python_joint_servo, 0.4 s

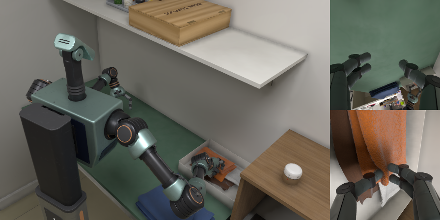R joints -25 57 111 17 -43 51, 483 -477 70, 68 -18 -71, 68 -18 71, 9, tips 0 -13 144, 12 13 146, -12 15 145. L joints 40 8 66 39 -111 143, 584 186 122, -11 -50 -86, 73 -62 27, 51, tips 0 34 145, 12 -33 147, -12 -34 147. Torso joints 724. Base. Camera -666 -780 1243, 71 39 -58, 51 -86 4
right.servo_j([-0.433, 0.997, 1.942, 0.296, -0.752, 0.894])
right.gripper.move(0.009)
right.move_thumb(0.000, -0.013, 0.144)
right.move_index(0.012, 0.013, 0.146)
right.move_middle(-0.012, 0.015, 0.145)
left.servo_j([0.692, 0.141, 1.151, 0.673, -1.941, 2.492])
left.gripper.move(0.051)
left.move_thumb(0.000, 0.034, 0.145)
left.move_index(0.012, -0.033, 0.147)
left.move_middle(-0.012, -0.034, 0.147)
torso.move(0.724)
base.move(0.000, 0.000, 0.000)

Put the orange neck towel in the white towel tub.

right.servo_j([-0.442, 0.997, 1.943, 0.287, -0.746, 0.902])
right.gripper.move(0.002)
right.move_thumb(0.000, -0.009, 0.143)
right.move_index(0.012, 0.009, 0.145)
right.move_middle(-0.012, 0.012, 0.144)
left.servo_j([0.691, 0.141, 1.152, 0.674, -1.941, 2.492])
